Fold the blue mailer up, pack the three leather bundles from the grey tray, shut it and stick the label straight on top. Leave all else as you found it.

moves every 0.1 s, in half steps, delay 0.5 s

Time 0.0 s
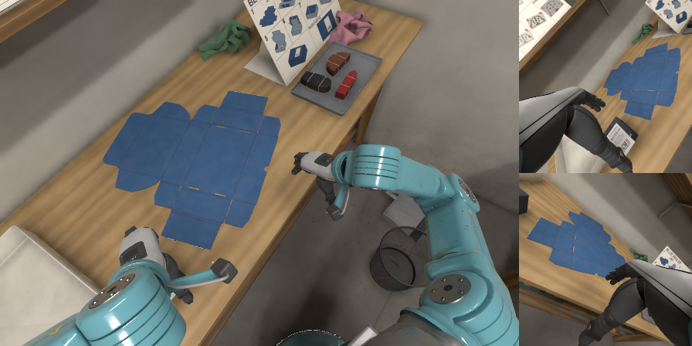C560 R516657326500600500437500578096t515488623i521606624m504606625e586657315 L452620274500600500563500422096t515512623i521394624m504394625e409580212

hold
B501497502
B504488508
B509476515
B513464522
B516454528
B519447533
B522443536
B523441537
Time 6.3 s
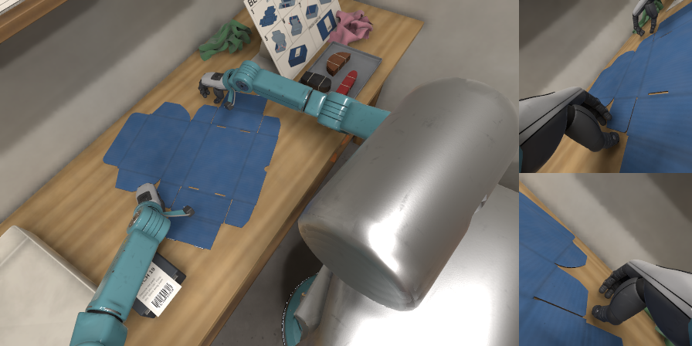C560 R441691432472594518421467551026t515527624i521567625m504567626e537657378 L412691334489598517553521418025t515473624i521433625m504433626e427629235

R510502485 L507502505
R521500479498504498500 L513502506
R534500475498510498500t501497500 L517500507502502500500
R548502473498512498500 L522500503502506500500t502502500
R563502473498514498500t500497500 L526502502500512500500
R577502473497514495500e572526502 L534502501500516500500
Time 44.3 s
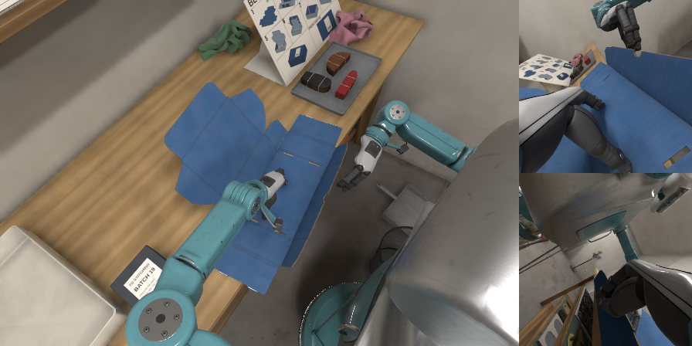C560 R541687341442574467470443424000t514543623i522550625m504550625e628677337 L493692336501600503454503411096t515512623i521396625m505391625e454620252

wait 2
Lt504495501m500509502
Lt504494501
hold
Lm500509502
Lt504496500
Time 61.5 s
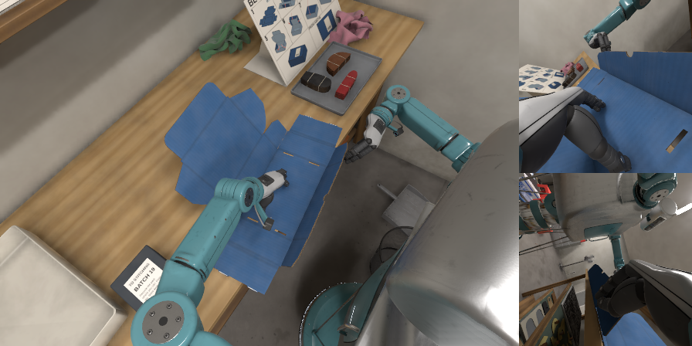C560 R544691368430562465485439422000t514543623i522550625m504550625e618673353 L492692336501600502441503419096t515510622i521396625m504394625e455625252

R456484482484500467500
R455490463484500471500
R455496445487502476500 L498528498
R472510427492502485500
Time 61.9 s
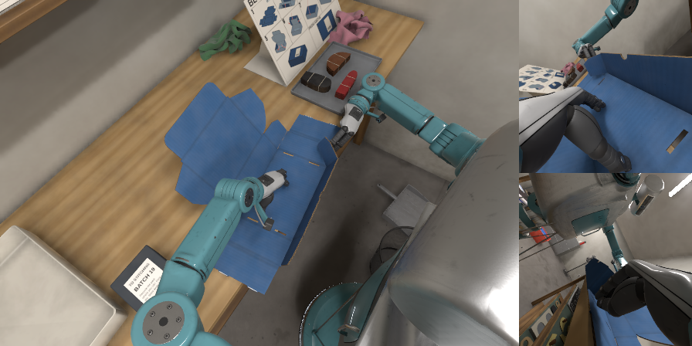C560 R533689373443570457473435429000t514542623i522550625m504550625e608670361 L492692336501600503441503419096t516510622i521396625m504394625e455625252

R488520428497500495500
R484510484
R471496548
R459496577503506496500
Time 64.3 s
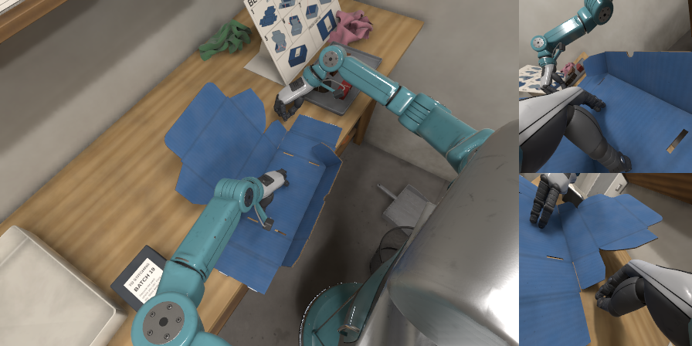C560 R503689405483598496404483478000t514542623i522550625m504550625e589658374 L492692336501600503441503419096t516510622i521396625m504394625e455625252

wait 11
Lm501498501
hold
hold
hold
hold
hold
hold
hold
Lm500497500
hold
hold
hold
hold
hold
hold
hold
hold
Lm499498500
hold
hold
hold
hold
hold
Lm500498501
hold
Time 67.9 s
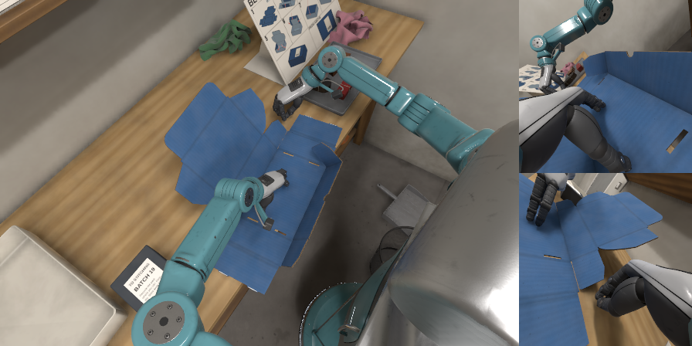C560 R503688405483598497404482478000t514542623i522550625m504550625e589658374 L492692336501600503441503419096t515510622i521396625m504394625e455625252

hold
hold
hold
hold
Rt501502500
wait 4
R502512500 L500518498505502497500
R506520499 L500510498509502493500
R508522499 L500500500513502492500t497497501
R508518497 L500494500515502492500m500502500
R518512490 L500494502
R528504486
R535504483t502511495i498491496m501495497 Lt500499500
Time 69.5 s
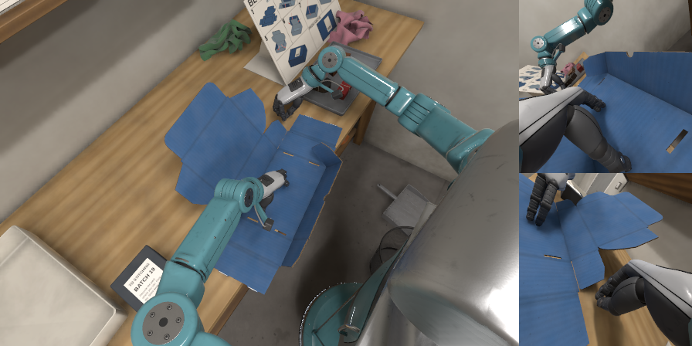C560 R503690405483598496404482478000t514543623i522551625m504550626e590659373 L493692336502600504441504419096t515510622i521396625m504392626e454626251

R535504483t502505498i499494498m501497498 L500502500502500498500t502503500
R533502481t501499500i499498499m500499499 Lt503504500
R531500484498502500500t502502500i499494499m500496499
R514490502498510502500 L500504498498498502500t503502500
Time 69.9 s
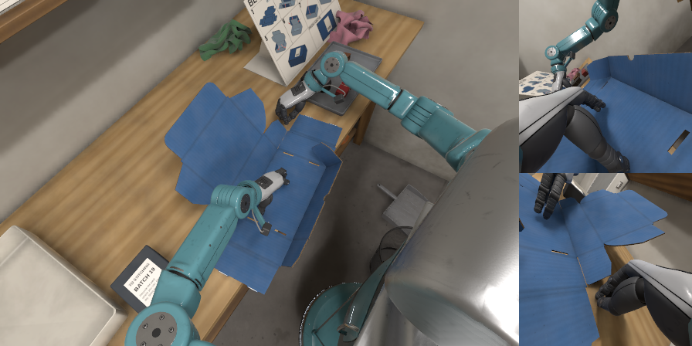C560 R506692404482598497404482478000t513544623i522551626m504551626e595660372 L493691337506599510441512420096t512508623i521396625m504393626e453628248

R493482519497516506500t502505499i499495498m500497498 L500504498496494501500t502500500e501482506
R482484524494502515500t502506498m500498498 L502504500496492501500t502499500
R483494522491484523500t502507498i498495498m500498498 L502502500496492501500t502499500
R483500520490476527500t503508497i498494497 L502502500496494501500t502498500
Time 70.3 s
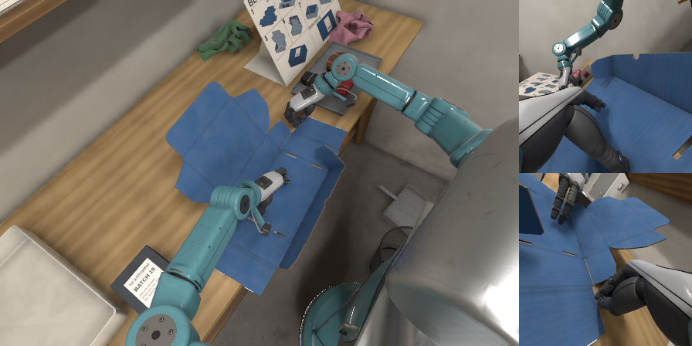C560 R514692400482598497404482478000t513543623i522550625m504551625e603660371 L493691337506599511441513420096t514511623i521396625m504393626e453628247

R481500518492474527500t503509497i499493497m501496498 L502502500494494501500
R480502513492474527500t503509497i499492497 L502502498493494503500t500500501
R478502511492474527500t503507498i499493497m500497498 L500502500495494503500t499501500
R477502507492474527500t502499500i500498499m500499499 L500502500496492501500t498502500
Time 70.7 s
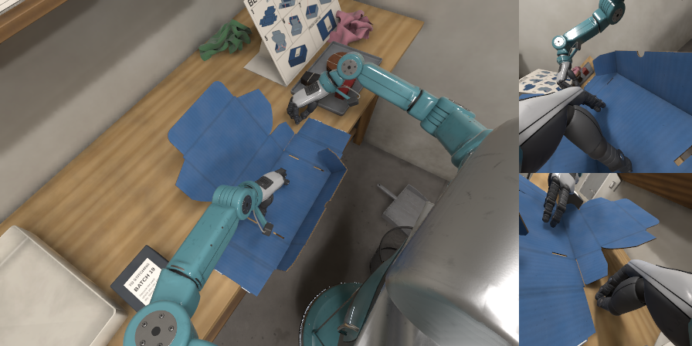C560 R512690403475597494405474482000t513544623i522550625m504550625e601661371 L493691336505600509444510418096t516511623i521396625m504393626e453624249

R478502501492474525500m500499500 L500504500496492501500
R486502498493484517500t501499500i501498500m500499500 L502510498t499502500
L502516498
L500520498
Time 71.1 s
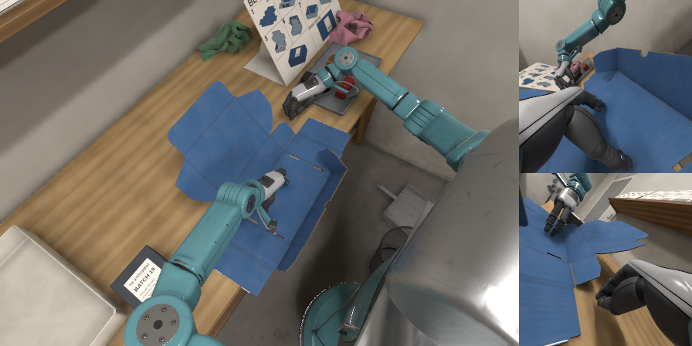C560 R508689406459589481417455468000t513544623i521550625m504550625e588661372 L493691336502600505448505415096t517510623i521396625m504393626e454622251

L500526498m501500499
L498528498
Lt501498501m501499500
Rm500498499
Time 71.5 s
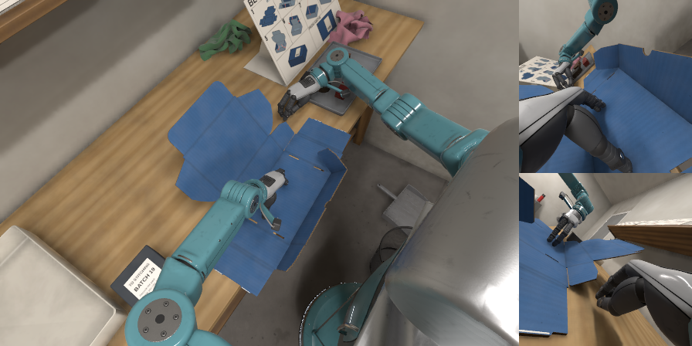C560 R504689406449580470431441459000t514543623i522551626m504551626e577657373 L493692336502600503451504413096t515512623i521396625m504394626e454621252

Lt501496501m500498501
R492502497 Lm500497501
R465506475500498500500
R442510451500496500500 Lt501495502m500497501
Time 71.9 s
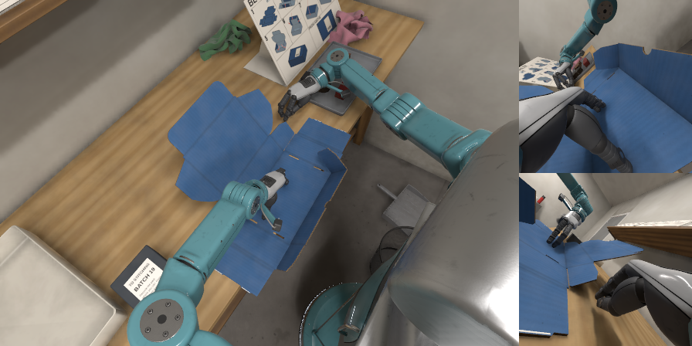C560 R504689406449581470430441459000t514542623i522550626m504550626e577657373 L494693337501600504451504413096t515515622i521396625m504395624e455621252

R467510449500496500500 Lt501494502
R512506457500496500500
R553502457498490502500m501499499 Lt500494502m499497501
R569500445497484504500
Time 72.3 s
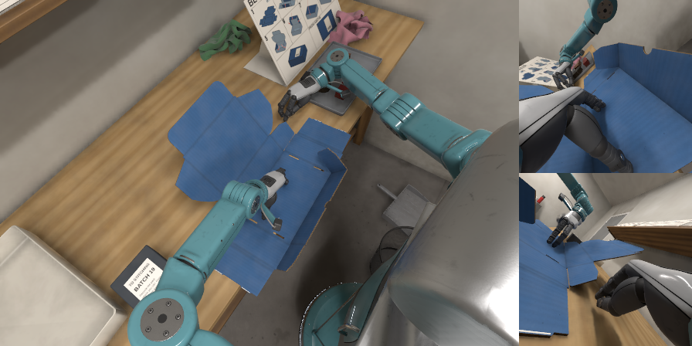C560 R503689405449581470430441459000t513542623i522550626m504550625e577658372 L493693337501600504451504413096t515515622i521396625m504395625e455621252

R558484434497476504500e565520485 Lt500493502
R535468424495472505500e542510490 Lt500493502
R502472419493468505500t501502499i499499499 Lm499496501
R469488419493470505500
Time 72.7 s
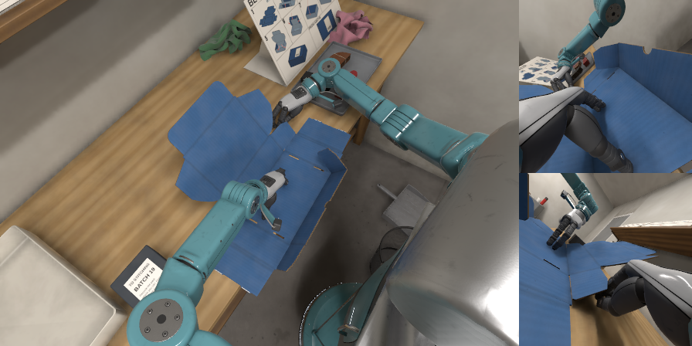C560 R500690395450581469432441457000t513542623i522550626m504550625e583666368 L493692336501600504451504413096t516514622i521396625m505394625e455621252

R442510429495478503500 Lt501492502
R435522448498488502500t501502499 L500526498
R482510481500496498500 L500514498
R540492506503500496500 L500498498
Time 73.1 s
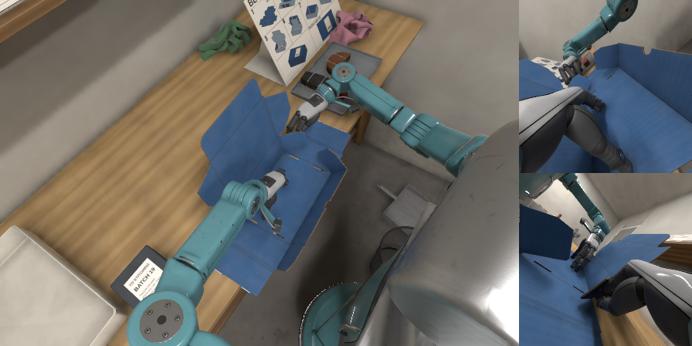C560 R510686379454579459442438447000t514542623i522549625m504550625e592669365 L493692336501600504451504413096t515514622i521396625m504394625e454621252

R575498497507500495500i501501500 L502484500m499497500
R576510475507500493500 L502474500m500500499e500480500
R548512475505500495500t501502499i501502500 L500478498t500502500m501502499
Lt499505499m501503499
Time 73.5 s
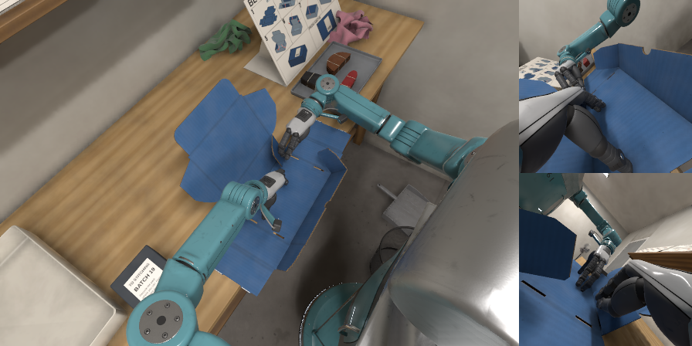C560 R500687365459577451451436441000t513541623i521548625m505549625e585672363 L493692336501600504451504413096t515513623i521396625m504394626e454621252

R500502498 Lt499505499
Lt500503499
hold
hold
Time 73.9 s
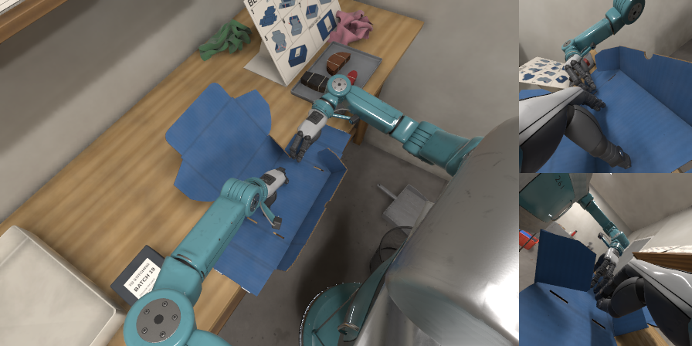C560 R514688363462581455448441439000t513541623i522548625m505549625e599672361 L493689336501600503451503413096t516506624i521396625m503391626e454618251

R500502502
L498502502
Rt501501500
hold
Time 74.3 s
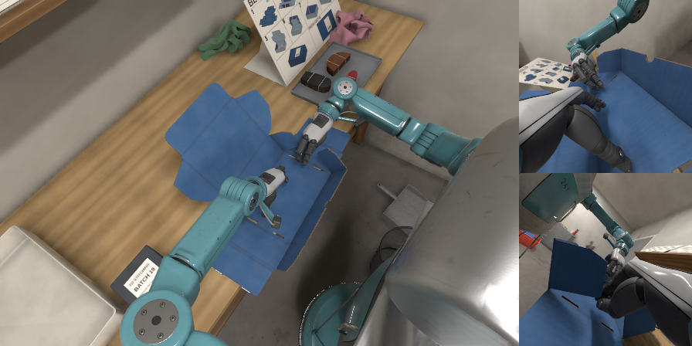C560 R515688363462581455448441438000t513540623i522548625m505549625e599672361 L493688336501600503451503413096t515511623i521396625m504394625e454618251

Ri500503501
hold
hold
hold
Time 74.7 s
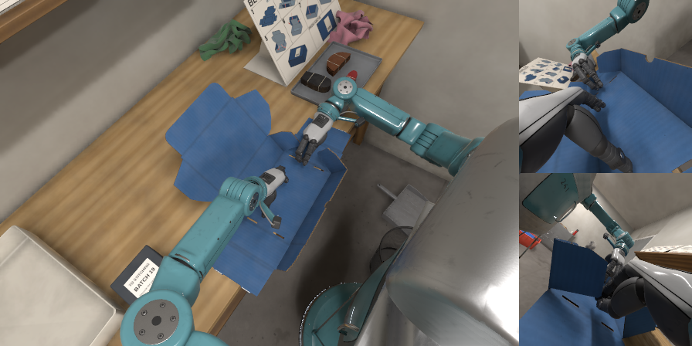C560 R515688363462581455448441438000t513540623i522548625m505549625e599672361 L493688336502600503451503413096t516512623i521396625m504394625e454618251

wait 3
Rt500502500i500501500
hold
hold
Rt501502499
hold
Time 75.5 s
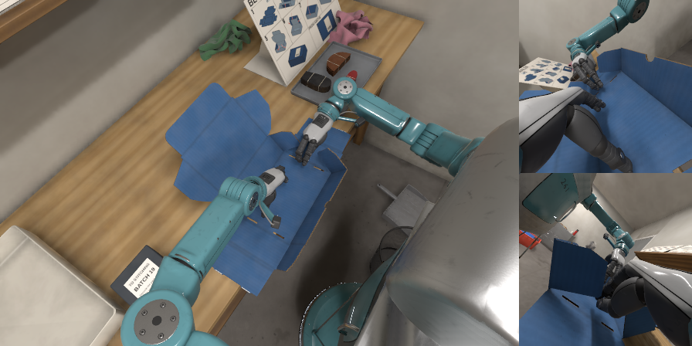C560 R515688363462581455448441438000t513540623i522548625m505550625e599672361 L493688336502600503451503413096t516512623i521396625m504394625e454618251

hold
hold
Ri501502500
hold
hold
Rt501501499
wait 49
R497498493507500497500i501503501 L494496487504492501500t500495501i500501500m500502500
R494494489511498492500t500496501i501508502m499506501 L488490472510482499500t499490501i500505500m500506500
R492492487514498490500t500480503i503526505m499522503 L485488463514478498500
R492492487514498490500t500465502i501540502m500532502 L487490464514478498500t500493500m500506500
R492496487514498490500t501466500i500535500m500532499 L485490465512478498500t500494500m500506500
R490496486514498490500t501479499 L483492467514478498500t500494500m500506500
